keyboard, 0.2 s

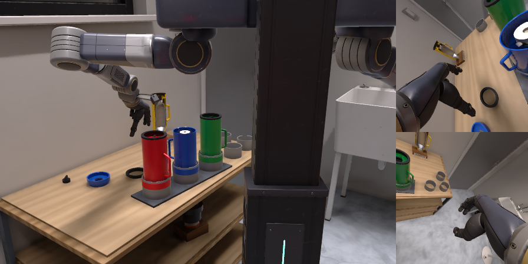R 398 254 1282, 0 100 0, -22 0 98, 43, tips 15 17 124, 24 76 125, 6 76 125, -10 40 66, -22 39 59. L -227 406 1296, -17 98 14, -33 8 -94, 96, tips 15 13 123, 24 -106 124, 6 -107 125, -10 -40 66, -22 -39 60. Base. Camera 615, 0 31 95, 100 1 0

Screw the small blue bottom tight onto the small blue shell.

L> a37 f18 s12 q8 l2
